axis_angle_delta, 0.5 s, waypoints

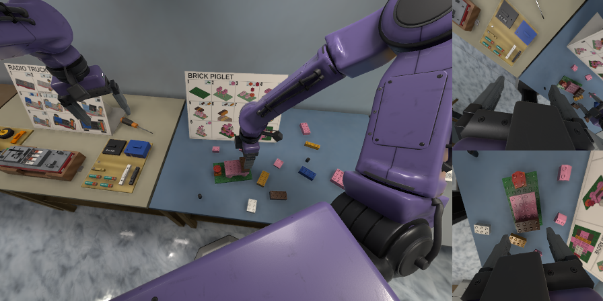R 400 -225 125, 0 0 -100, 96 -27 0, 76. L 560 146 340, 0 0 -100, 0 -100 0, 94. Base. Camera 115 -27 695, 50 -21 -84, -38 -92 0

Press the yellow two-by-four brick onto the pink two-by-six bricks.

right position: 0.0 0.0 0.0; rotation: -0.55 0.83 -0.10 0.1
left position: 0.0 0.0 0.0
base: -0.1 0.0 -2.6
